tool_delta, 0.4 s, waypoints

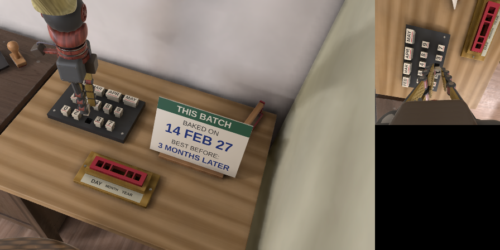R -209 693 585, 0 100 -1, -8 -1 -100, 19. Camera 785, 7 79 61, 100 -8 0

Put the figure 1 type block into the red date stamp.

R508517480500500447481
